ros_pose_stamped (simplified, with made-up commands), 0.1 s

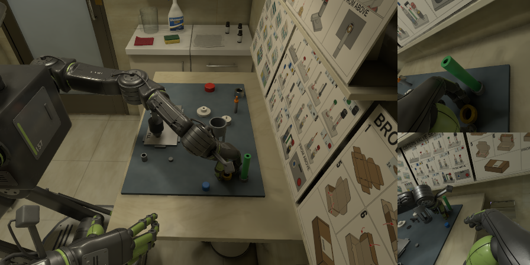R 402 -280 180, -1 82 -57, 100 1 -1, 96, tips 15 -12 123, 21 106 124, 4 106 125, -13 107 122, -28 104 102. L 637 -27 27, 0 1 -100, -78 -63 0, 36, tips 15 -20 124, 24 -72 126, 7 -70 126, -10 -40 66, -21 -39 59. Base. Camera 563 -555 674, -2 74 -67, 100 2 0
right_pose: {position: {x: 0.4018, y: -0.2798, z: 0.1797}, orientation: {x: -0.627, y: -0.627, z: -0.323, w: 0.332}}
right_gripper: {position: 0.0960}
right_thumb: {thumb_x: 0.0150, thumb_y: -0.0121, thumb_z: 0.1231}
right_index: {index_x: 0.0211, index_y: 0.1057, index_z: 0.1242}
right_middle: {middle_x: 0.0040, middle_y: 0.1063, middle_z: 0.1253}
right_ring: {ring_x: -0.0125, ring_y: 0.1067, ring_z: 0.1216}
right_little: {little_x: -0.0281, little_y: 0.1044, little_z: 0.1022}
left_pose: {position: {x: 0.6369, y: -0.0265, z: 0.0274}, orientation: {x: -0.902, y: 0.431, z: 0.003, w: 0.001}}
left_gripper: {position: 0.0358}
left_thumb: {thumb_x: 0.0150, thumb_y: -0.0199, thumb_z: 0.1243}
left_index: {index_x: 0.0241, index_y: -0.0717, index_z: 0.1258}
left_middle: {middle_x: 0.0067, middle_y: -0.0697, middle_z: 0.1257}
left_ring: {ring_x: -0.0103, ring_y: -0.0401, ring_z: 0.0661}
left_little: {little_x: -0.0212, little_y: -0.0388, little_z: 0.0593}
base: {forward: 0.0000, left: 0.0000, turn_left: 0.000}

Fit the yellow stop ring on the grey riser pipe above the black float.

right_thumb: {thumb_x: 0.0149, thumb_y: -0.0120, thumb_z: 0.1231}
left_pose: {position: {x: 0.6369, y: -0.0264, z: 0.0274}, orientation: {x: -0.902, y: 0.431, z: 0.003, w: 0.002}}
left_gripper: {position: 0.0267}
left_thumb: {thumb_x: 0.0150, thumb_y: -0.0239, thumb_z: 0.1243}
left_index: {index_x: 0.0241, index_y: -0.0647, index_z: 0.1258}
left_middle: {middle_x: 0.0067, middle_y: -0.0637, middle_z: 0.1257}
left_ring: {ring_x: -0.0103, ring_y: -0.0402, ring_z: 0.0663}
left_little: {little_x: -0.0208, little_y: -0.0388, little_z: 0.0593}
